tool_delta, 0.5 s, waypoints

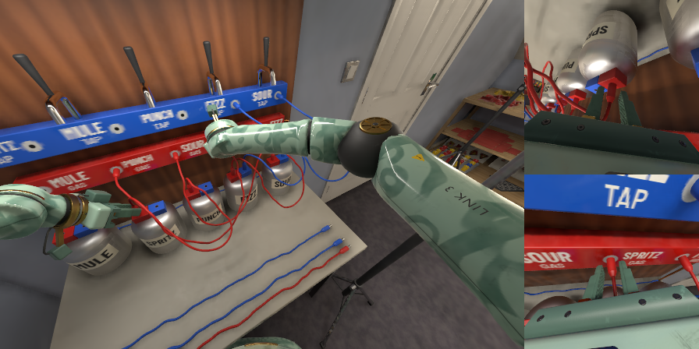R -130 340 513, -21 57 80, 82 -34 46, 27. L -371 416 287, 24 79 56, -92 0 40, 27. Base. Camera 615, 0 69 72, 100 0 0

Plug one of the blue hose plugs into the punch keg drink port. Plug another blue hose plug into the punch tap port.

R500499395498494506500 L521523419500499500500 B500500500
